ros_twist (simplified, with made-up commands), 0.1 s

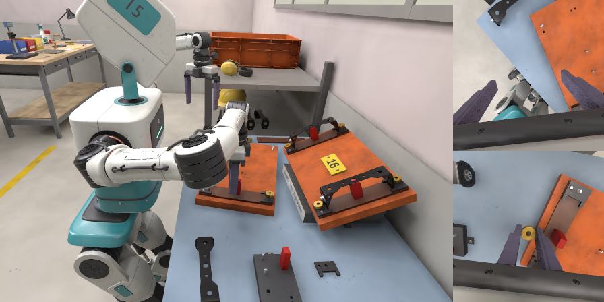R 392 -98 973, 0 0 -100, -2 100 0, 27. L 271 330 1109, 0 0 -100, 87 -50 0, 128. Base. Camera 328 -824 1497, 5 88 -47, 100 -3 4

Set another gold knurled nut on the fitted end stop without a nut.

right_twist: {linear: {x: -0.107, y: 0.124, z: 0.002}, angular: {x: 0.00, y: 0.01, z: 1.41}}
right_gripper: {position: 0.000}
left_twist: {linear: {x: 0.000, y: 0.000, z: 0.000}, angular: {x: 0.00, y: 0.00, z: 0.00}}
left_gripper: {position: 0.128}
cmd_vel: {linear: {x: 0.000, y: 0.000}, angular: {z: 0.00}}
